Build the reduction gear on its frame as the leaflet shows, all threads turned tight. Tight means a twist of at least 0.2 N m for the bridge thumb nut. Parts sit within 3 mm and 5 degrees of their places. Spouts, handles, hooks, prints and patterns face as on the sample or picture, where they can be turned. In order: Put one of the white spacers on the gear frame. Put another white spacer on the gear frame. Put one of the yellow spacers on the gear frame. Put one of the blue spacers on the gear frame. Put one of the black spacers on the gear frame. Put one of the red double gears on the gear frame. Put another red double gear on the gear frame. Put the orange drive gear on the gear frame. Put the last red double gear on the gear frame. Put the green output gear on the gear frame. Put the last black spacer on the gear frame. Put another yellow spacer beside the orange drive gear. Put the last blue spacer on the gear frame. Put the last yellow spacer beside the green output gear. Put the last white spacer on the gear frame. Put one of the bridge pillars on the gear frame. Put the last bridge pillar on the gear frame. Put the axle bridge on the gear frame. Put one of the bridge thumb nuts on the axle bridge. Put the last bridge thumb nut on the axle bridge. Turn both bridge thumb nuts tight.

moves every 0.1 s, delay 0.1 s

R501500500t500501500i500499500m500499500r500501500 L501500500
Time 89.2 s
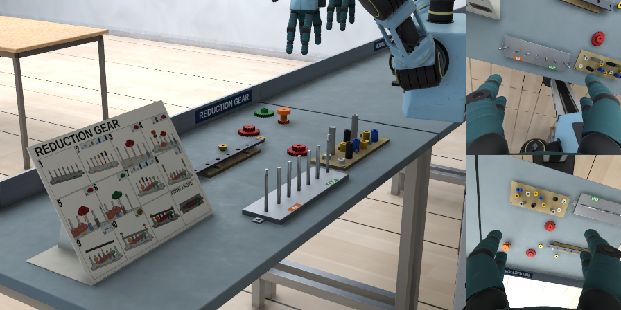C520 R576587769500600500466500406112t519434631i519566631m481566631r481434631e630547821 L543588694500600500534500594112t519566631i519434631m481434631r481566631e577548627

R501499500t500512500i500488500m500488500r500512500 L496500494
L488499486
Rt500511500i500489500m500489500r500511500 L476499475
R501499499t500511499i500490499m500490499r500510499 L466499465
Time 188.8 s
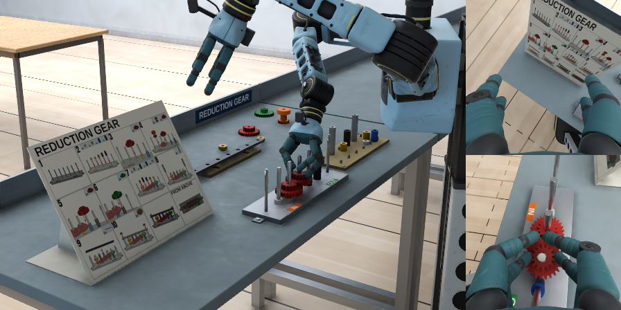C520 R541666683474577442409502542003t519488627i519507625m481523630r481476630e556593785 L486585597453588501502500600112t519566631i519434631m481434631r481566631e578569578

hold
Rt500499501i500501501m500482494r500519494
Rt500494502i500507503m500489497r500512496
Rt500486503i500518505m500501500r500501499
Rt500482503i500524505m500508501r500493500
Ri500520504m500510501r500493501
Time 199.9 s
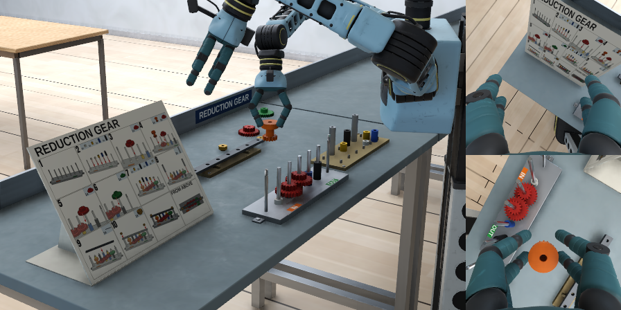C520 R524642705498594467400500508032t519476631i519524631m481527631r481472631e563574790 L486584597453588501502500600112t519566631i519434631m481434631r481566631e579569578

R504490436499507501500m500477492r500524492e482489448
R505490437499507500500e485491446
R506491439498506500500m500476492r500525492e489493447
R506493442498506501500
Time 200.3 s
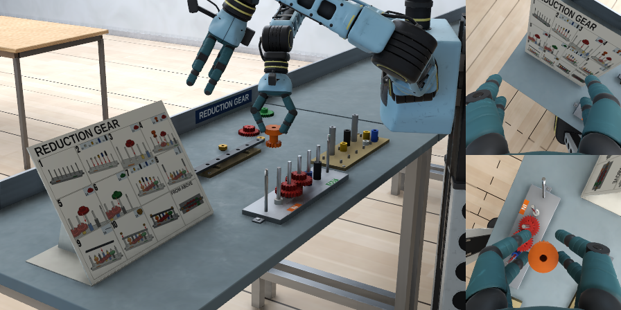C520 R525638682495594467401500516032t519476631i519524631m481527631r481472631e556569772 L486584597453588501502500600112t519566631i519434631m481434631r481566631e578569578

R506498450499505501500m500475492r500526491
R506503459499505501500r500527491
R504511471499504500500m500474491
R503516480499503500500r500528491
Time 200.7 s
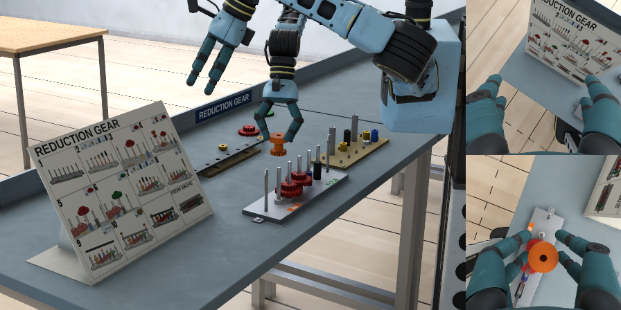C520 R527638665492594467403500522032t519476631i519524631m481527631r481472631e554568756 L486584597453588501502500600112t519566631i519434631m481434631r481566631e578569578

R502513490r500528490
R502507496499501501500m500473491r500529490
hold
Rm500472490r500530489
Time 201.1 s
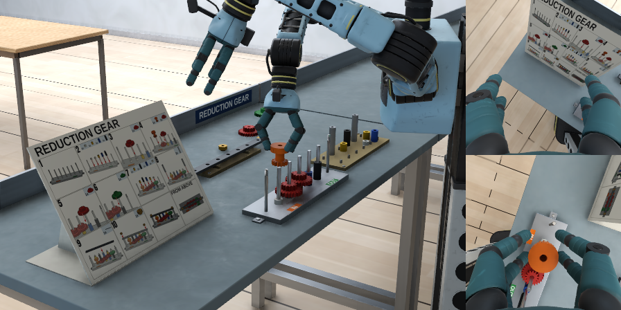C520 R527642661492594467403500524032t519476631i519524631m481527631r481472631e553570750 L486585597453588501502500600112t519566631i519434631m481434631r481566631e578569578

hold
Rm500471490r500531489
hold
Rm500470489r500532488
R501499502
Rm500469489r500533488
Rr500533487
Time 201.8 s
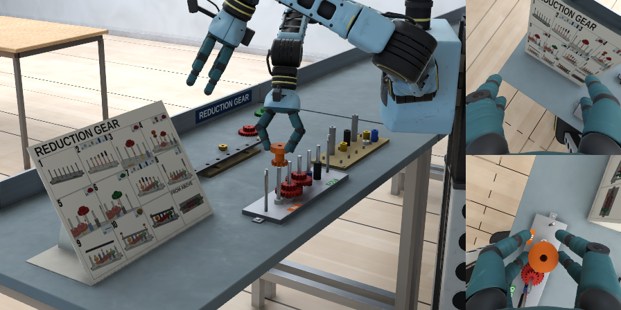C520 R527642661491594466403500525032t519476631i519524631m481527631r481473631e553570750 L486584597453588501502500600112t519566631i519434631m481434631r481566631e578569578

Rm500468488
Rr500534487
Rr500534486
R502501501m500467487
R502503502500500502500m500466487r500535486
R502506502r500535485
R502508502501500502500m500465486
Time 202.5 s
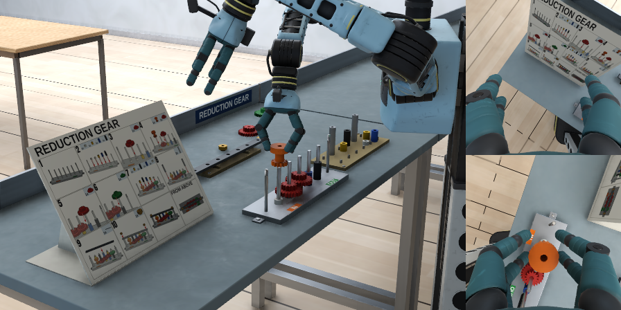C520 R527643661491594467403499525032t519476631i519524631m481528632r481473631e553570751 L486584597453588501502500600112t519566631i519434631m481434631r481566631e578569578

R501513501r500536485
R501520501m500464485e498506494
R501528501r500537484e496511493
R501535501e496513492
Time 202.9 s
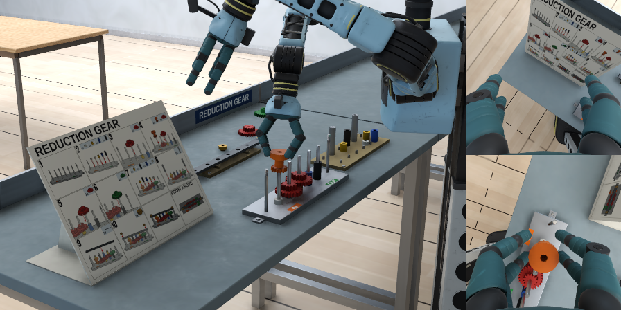C520 R527648661489594467403497524032t519476631i519524631m481528632r481473632e553571749 L486584597453588501502500600112t519566631i519434631m481434631r481566631e578569578

R501535501m500463484e495516492
R501528502r500538483e497511493
R502517502m500462484e498508496
Rm500462483e499504498
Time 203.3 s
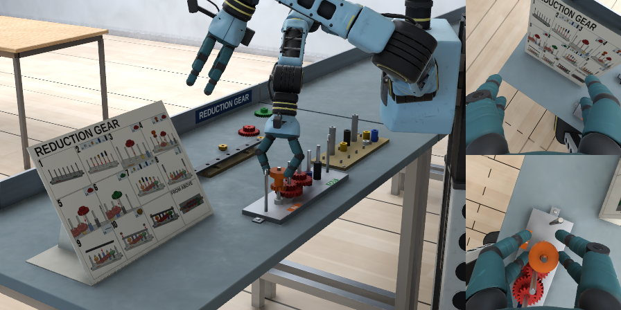C520 R527659661489594467403498524032t519476631i519524631m481528632r481473631e551576747 L486584597453588501502500600112t519566631i519434631m481434631r481566631e578569578

Rm500461483
Rr500539482
Rm500460482
hold
R501501501
R501503501
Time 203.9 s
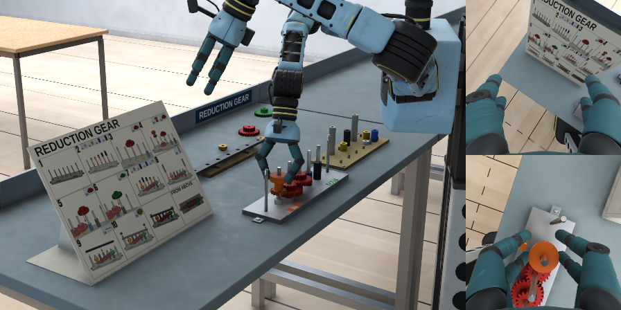C520 R527661661489594467403497524032t519476631i519524631m481528632r481473631e551576747 L486585597453588501502500600112t519566631i519434631m481434631r481566631e578569578

R501505501m500460481
R501506501r500540481
R501507501
R501507501
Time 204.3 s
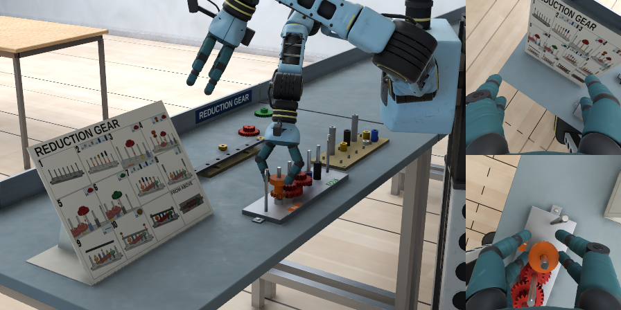C520 R527663661489594467403498524032t519476631i519524631m481528631r481473631e551577746 L486584597453588501502500600112t519566631i519434631m481434631r481566631e578569578

R501499501
hold
hold
hold
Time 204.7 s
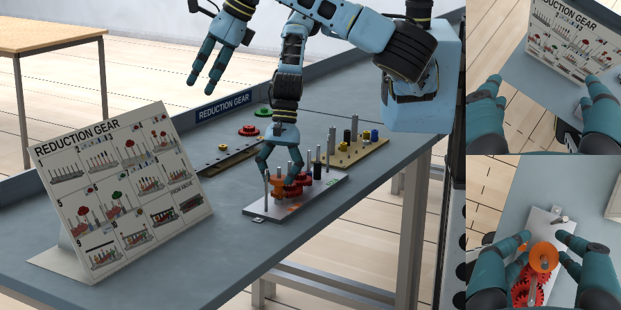C520 R527663661490594468403498524032t519476631i519524631m481528632r481473631e551578746 L486585597453588501502500600112t519566631i519434631m481434631r481566631e578569578

hold
hold
R500498501499504500500
R499497501499509500500
R499497501500512501500
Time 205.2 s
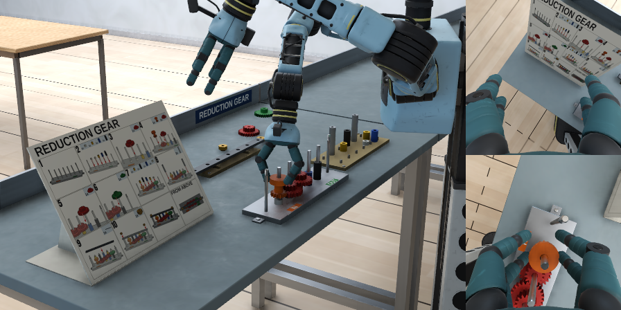C520 R527663661489594467403498525032t519476631i519524631m481528632r481473631e551578746 L486584597453588501502500600112t519566631i519434631m481434631r481566631e578569578

R500498501500512501500
R500499501500509501500
hold
hold
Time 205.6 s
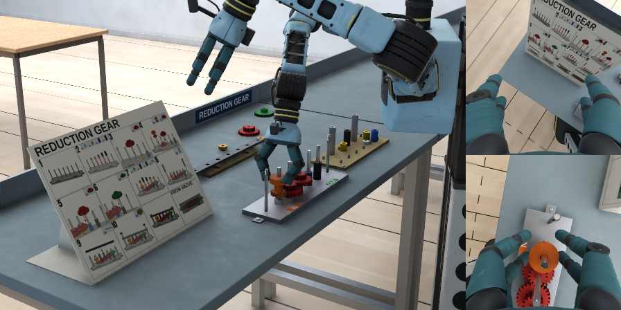C520 R527662661484594469408498539032t519476631i519524631m481528632r481473631e552575744 L486584597453588501502500600112t519566631i519434631m481434631r481566631e578569578

hold
hold
R500501501
R500504500501500500500
R500505500
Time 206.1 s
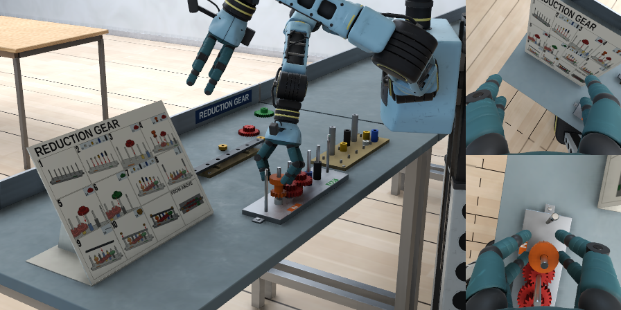C520 R526663661484594469408498540032t519476631i519524631m481528631r481473631e552575744 L486584597453588501502500600112t519566631i519434631m481434631r481566631e578569578

R500505500
R500505500
R500505501
hold
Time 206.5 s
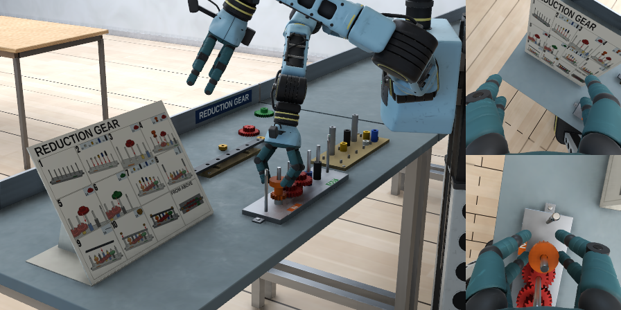C520 R526665661484594470408498540032t519476631i519524631m481527631r481473631e552576743 L486584597453588501502500600112t519566631i519434631m481434631r481566631e578569578

hold
hold
R501500501500500500500
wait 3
R501499501500500500500
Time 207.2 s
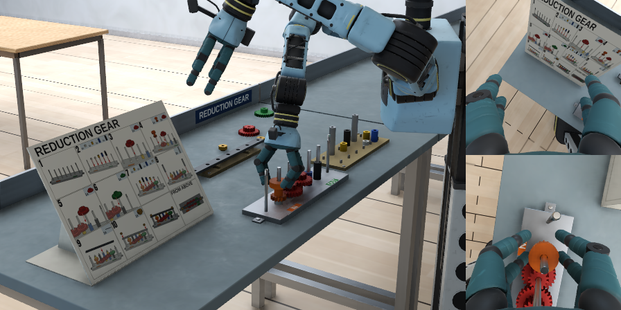C520 R526665661485594470408498540032t519476631i519524631m481528631r481473631e552576743 L486584597453588501502500600112t519566631i519434631m481434631r481566631e578569578

hold
hold
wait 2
Rt500489500i500511500m500469487r500530487
Rm500470487r500529487
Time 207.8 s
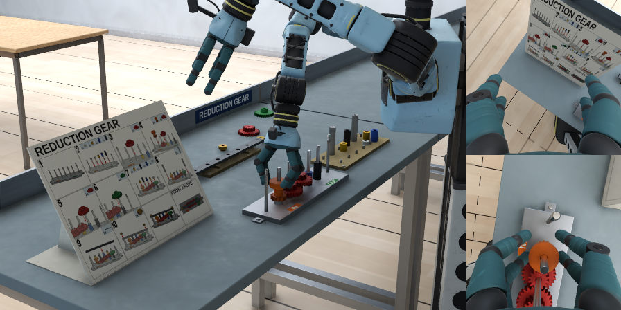C520 R526665661485594470409498540032t519476631i519524631m481528632r481473631e552576743 L486584597453588501502500600112t519566631i519434631m481434631r481566631e578569578

Rm500471488r500528488
Rm500473488r500527489
Rm500474489r500526489
Rm500476490r500525490
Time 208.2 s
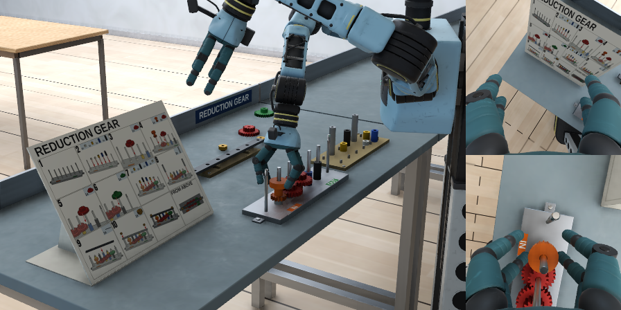C520 R526665661485594470409498540053t519465631i519534631m481527631r481472631e552576743 L486584597453588501502500600112t519566631i519434631m481434631r481566631e578569578

Rm500477491r500524491
Rm500478492r500522492
Rm500480492r500521492
Rm500481493r500520493
Rm500482494r500519494
Rm500483495r500517495
Rm500485496r500516496
Rm500486496r500515496
Rm500487497r500514497
Rm500488498r500512497
Rm500490498r500511498
Rm500491499r500510498
Rm500492499r500509499
Rm500493499r500507499
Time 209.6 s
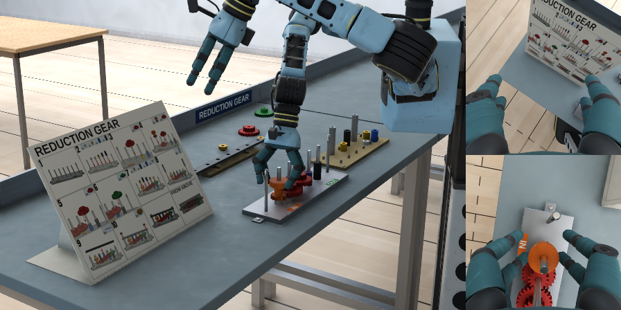C520 R526665661485594470408498540053t519465631i519535631m481528630r481472630e552576743 L486584597453588501502500600112t519566631i519434631m481434631r481566631e578569578

Rm500494499r500506499
Rm500495499r500505499
Rm500497500r500504500
Rm500498500r500503500
Rm500499500r500502500
Rm500499500r500501500
Rm500501500r500499500
Rm500502500r500498500
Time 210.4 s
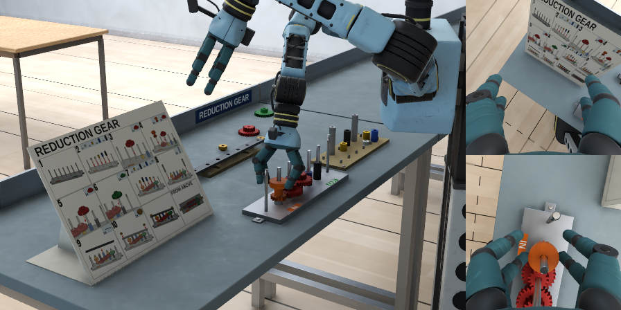C520 R526665661485594470408498540053t519465631i519535631m481530631r481471631e552576743 L486584597453588501502500600112t519566631i519434631m481434631r481566631e578569578

Rm500502500r500498500
Rm500503500r500496500
Rm500504500r500496500
hold
hold
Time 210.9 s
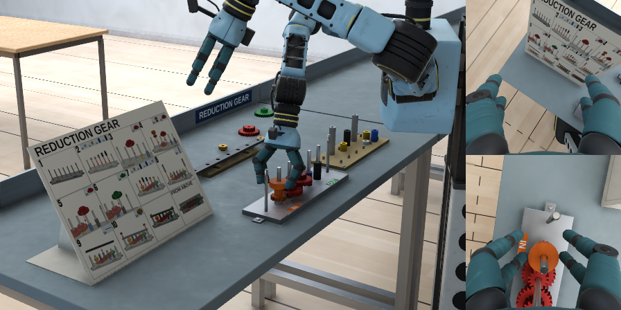C520 R526665661485594470408498540053t519465631i519535631m481533631r481467631e552576743 L486584597453588501502500600112t519566631i519434631m481434631r481566631e578569578

hold
R501487501500499501500
R501474501
R501462505501500500500
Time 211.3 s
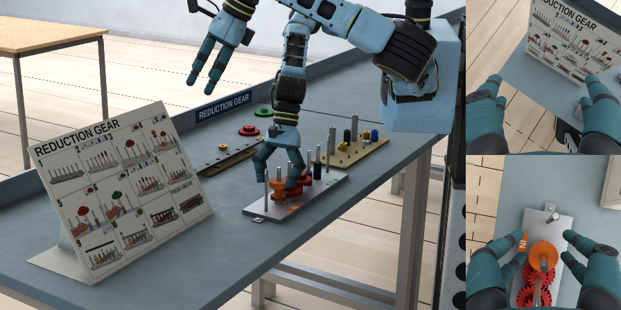C520 R526663661485594470408498540053t519465631i519535631m481534631r481466631e552576744 L486585597453588501502500600112t519566631i519434631m481434631r481566631e578569578

R500459510
R500462520502502499500
R499470530502502499500e506483525
R498480539503502498500e506486531
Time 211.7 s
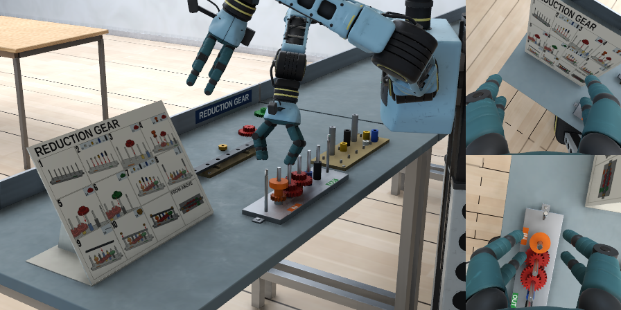C520 R526649666485595472409497541054t519465631i519535631m481535631r481466631e553570749 L486584597453588501502500600112t519566631i519434631m481434631r481566631e578569578

R496489546e506490535
R495495555503501498500
R495499562503502498500
R495500566504502498500
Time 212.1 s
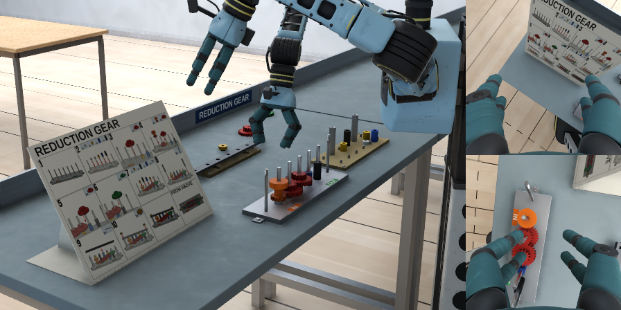C520 R524645682486596474409498542054t519465631i519535631m481535631r481466631e556565762 L486584597453588501502500600112t519566631i519434631m481434631r481566631e578569578

R495501567504502498500e515500547
R495501567504502498500e518501545
R495501567504502498500e520502543
R495501567504502498500e522505542
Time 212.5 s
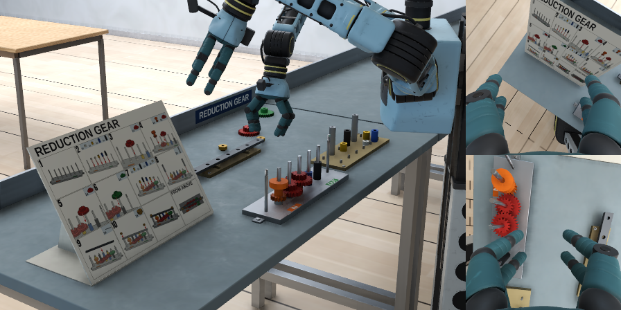C520 R522645706487597478410498544054t519465631i519535631m481535631r481466631e561565780 L486584597453588501502500600112t519566631i519434631m481434631r481566631e578569578

R495501568504502498500e524506540
R495501568504502497500e524508537
R495501568504503497500e525509534
R495501568504503498500e525511531
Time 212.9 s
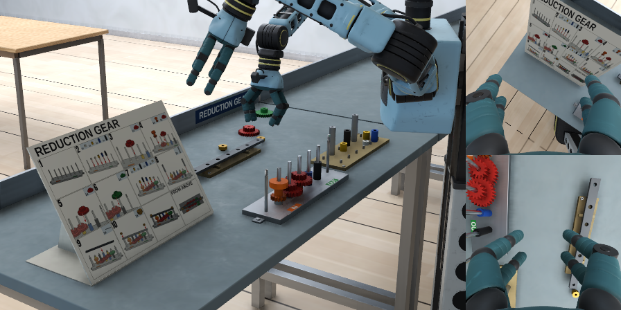C520 R520645729489598482411498546054t519465631i519535631m481535631r481466631e570567795 L486584597453588501502500600112t519566631i519434631m481434631r481566631e578569578

R495501567504502498500e525516530
R495501567504502498500e524520528
R495501568504502498500e522517523
R495502568504502498500e521519521
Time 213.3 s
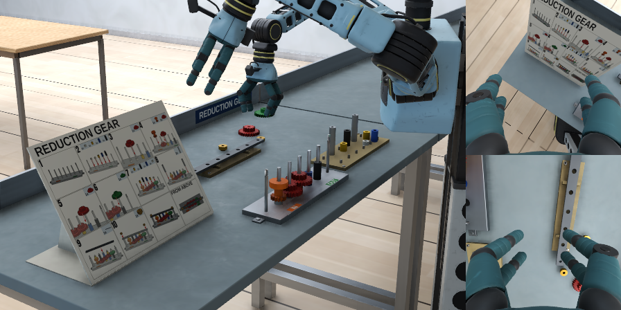C520 R517646753491599486413499549054t519465631i519535631m481535631r481466631e579572806 L486584597453588501502500600112t519566631i519434631m481434631r481566631e578569578

R495501568504502497500e519519518
R495502568504503497500
R494501568504503498500
R494502568504502498500
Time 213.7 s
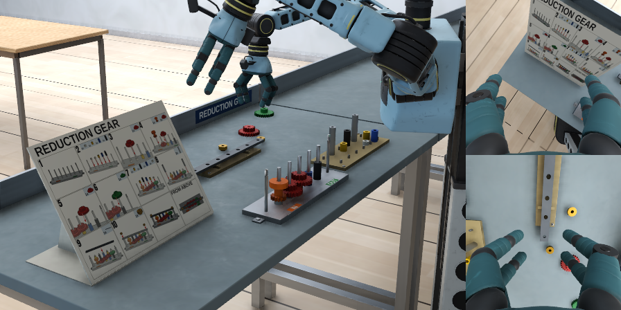C520 R515646776494599490414500551054t519465631i519535631m481535631r481466631e587579813 L486584597453588501502500600112t519566631i519434631m481434631r481566631e578569578

R495501567504502498500
R495503564504502498500
R496506559504502498500
R496513548504502498500
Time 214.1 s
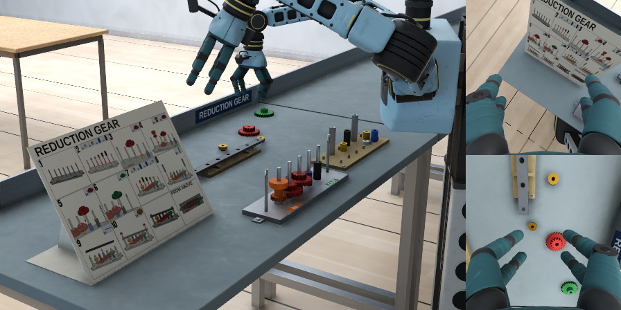C520 R513646800496600493415500553054t519465631i519535631m481535631r481466631e590582816 L486584598453588501502500600112t519566631i519434631m481434631r481566631e578569578

R497520537
R498532528504502499500
R499542522504502499500
R499544514
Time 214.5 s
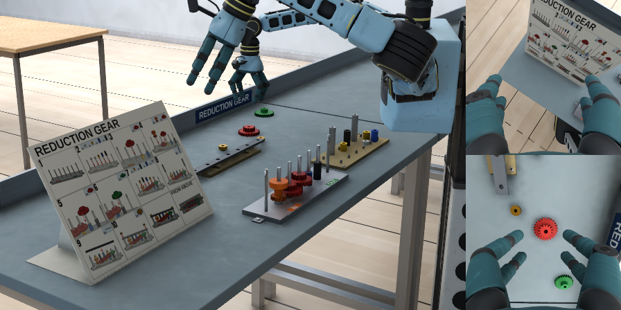C520 R511655813498600497416500555054t519465631i519535631m481535631r481466631e589585816 L486584598453588501502500600112t519566631i519434631m481434631r481566631e578569578

R500539508502501499500
R501525503
hold
R501503500
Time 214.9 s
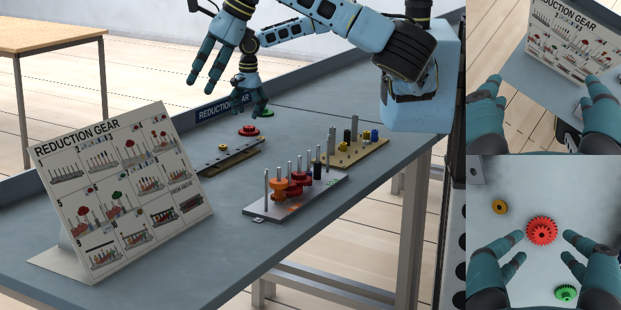C520 R511667816499600499417500556054t519465631i519535631m481535631r481466631e585590815 L486584598453588501502500600112t519566631i519434631m481434631r481566631e579569578

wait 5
R501499499
hold
hold
R502503500t500505500i500495500m500495500r500505500
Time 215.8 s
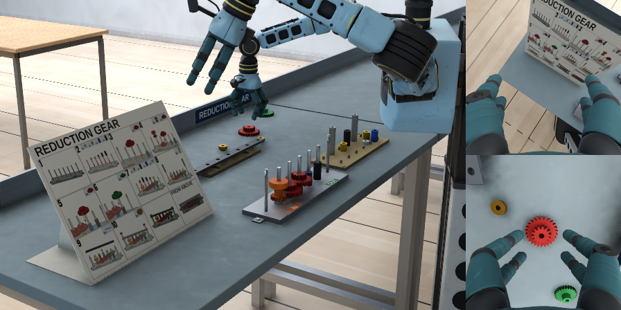C520 R511667815499600499417500556054t519465631i519535631m481535631r481466631e585590815 L486584598453588501502500600112t519566631i519434631m481434631r481566631e579569578

R503506500
R503509500501501499500t500505500i500495500m500495500
R503509500t500505500i500495500m500495500r500505500
R502509500t500505500i500495500m500495500r500505500
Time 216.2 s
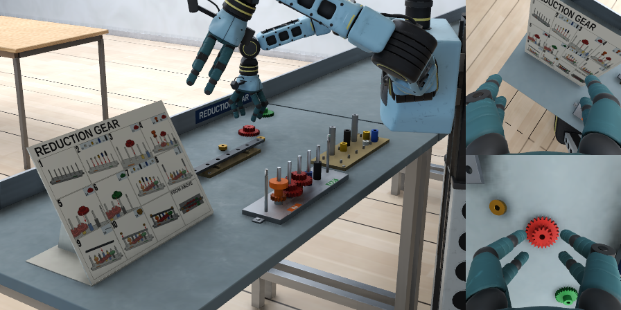C520 R511669815499600500417500556045t519469631i519531631m481531631r481470631e585591815 L486584598453588501502500600112t519566631i519434631m481434631r481566631e579569578

R502509500t500502500i500498500m500499500r500501500
R502510500t500505499i500493499m500493499r500507499
R502512499t500502500i500498500m500498500r500502500
R502514499t500506498i500492498m500492498r500508498
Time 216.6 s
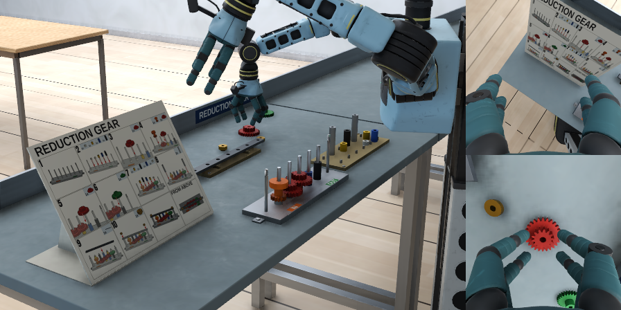C520 R512673815500600500417500556037t519474631i519527631m481527631r481473631e584592815 L486584598453588501502500600112t519566631i519434631m481434631r481566631e579569578

R502514500t500499500i500501500m500501500r500499500
R501510500m500501501r500499501
Ri500503501m500503501r500497501
hold
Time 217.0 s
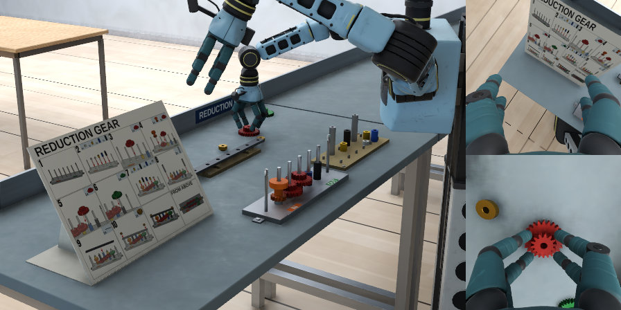C520 R512678815500600500417500556031t519476630i519524630m481524630r481477630e584594814 L486584598453588501502500600112t519566631i519434631m481434631r481566631e579569578

hold
R501500501t500505500i500495500m500494500r500505500
Rt500511500i500489500m500488500r500511500
R501501501t500511500i500489500r500511500
Rt500501500i500498500m500497500r500502500
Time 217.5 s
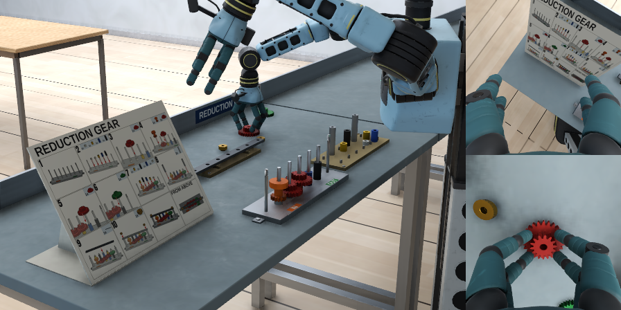C520 R512678815500600500417500556026t519479631i519521631m481520631r481479631e583594814 L486584598453588501502500600112t519566631i519434631m481434631r481566631e579569578

R501500500t500504498i500492497m500491496r500508497
Rt500509495i500484492m500482491r500516492
Rt500513495i500480491m500479490r500520491
Rt500512495i500483492
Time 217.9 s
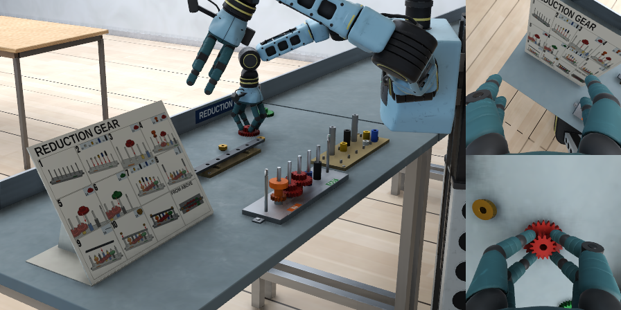C520 R512679815500600500417500556018t519482630i519516630m481517631r481483630e583594814 L486584597453588501502500600112t519566631i519434631m481434631r481566631e579569578

Rt500511496i500483492m500482492r500519491
R501497499
R501488498
R501477496
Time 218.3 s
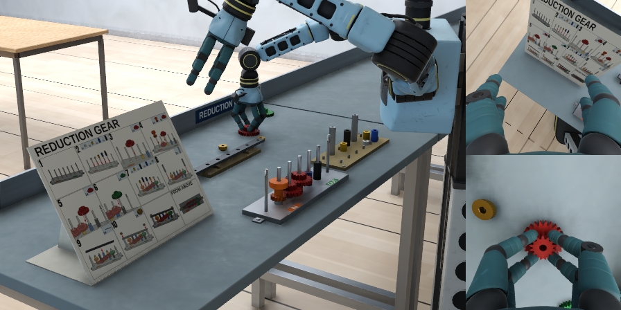C520 R512678815500600500417500556012t519485629i519514629m481514629r481485630e583594814 L486584598453588501502500600112t519566631i519434631m481434631r481566631e579569578

R501471488
R501471478
R502476469
R502481463
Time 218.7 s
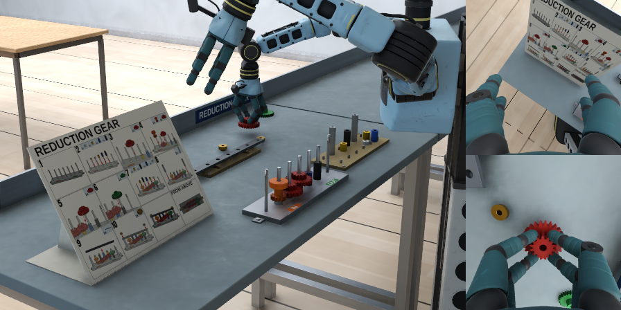C520 R512670812500600500417499556012t519485629i519514629m481514629r481485630e585591815 L486584598453588501502500600112t519566631i519434631m481434631r481566631e579569578

R503486455e494491496
R504488449500499499500e492489494
R506488443e488490492
R508488440e487490491
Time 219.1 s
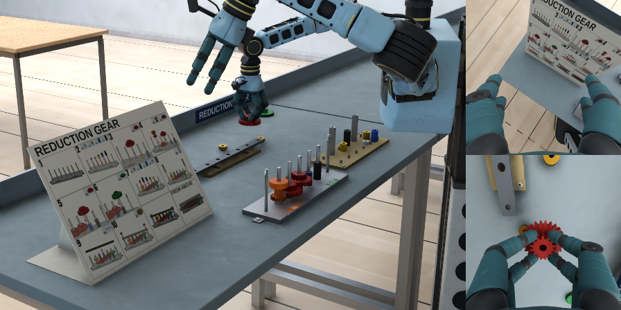C520 R512664797500600501417499556012t519485629i519514629m481514629r481485630e585588814 L486584598453588501502500600112t519566631i519434631m481434631r481566631e578569578

R510487438e486490490
R511487438499499500500e484490488
R513487438e483489486
R515487439
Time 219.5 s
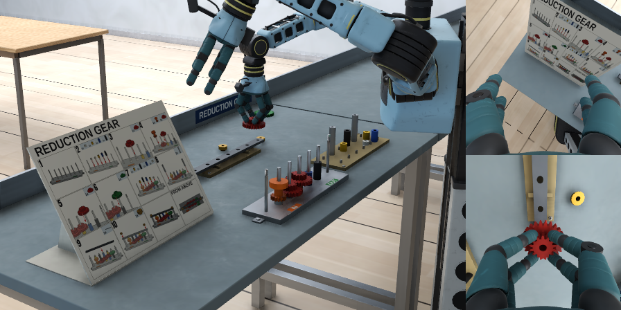C520 R515660775500600501417499555012t519485629i519514629m481514629r481485630e580584811 L486584597453588501502500600112t519566631i519434631m481434631r481566631e579569578

R517487439
R518487439
R520486440499499500500
R522487441e479487475
